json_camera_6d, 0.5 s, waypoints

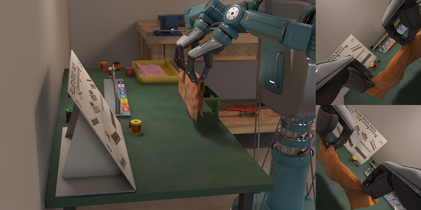R 100 -134 1415, -3 94 34, -95 8 -30, 0, tips 15 39 123, 22 52 125, 4 53 124. L 129 -80 1263, -3 94 34, 100 1 4, 0, tips 15 -40 124, 22 -53 125, 5 -52 125. Base. Camera 535, 3 -94 -34
{"right": {"position": [0.100, -0.134, 1.415], "rotation": [0.311, 0.330, -0.891, -0.950, 0.081, -0.302], "gripper": 0.000, "thumb": [0.015, 0.039, 0.123], "index": [0.022, 0.052, 0.125], "middle": [0.004, 0.053, 0.124]}, "left": {"position": [0.129, -0.080, 1.263], "rotation": [-0.036, -0.338, 0.940, 0.999, 0.013, 0.043], "gripper": 0.000, "thumb": [0.015, -0.040, 0.124], "index": [0.022, -0.053, 0.125], "middle": [0.005, -0.052, 0.125]}, "base": [0.000, 0.000, 0.000]}

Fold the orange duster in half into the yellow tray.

{"right": {"position": [0.099, -0.134, 1.415], "rotation": [0.311, 0.330, -0.891, -0.950, 0.081, -0.302], "gripper": 0.000, "thumb": [0.016, 0.046, 0.121], "index": [0.020, 0.046, 0.123], "middle": [0.004, 0.053, 0.123]}, "left": {"position": [0.128, -0.079, 1.263], "rotation": [-0.036, -0.338, 0.940, 0.999, 0.013, 0.043], "gripper": 0.001, "thumb": [0.016, -0.046, 0.121], "index": [0.020, -0.046, 0.123], "middle": [0.005, -0.050, 0.123]}, "base": [-0.021, -0.148, -0.002]}
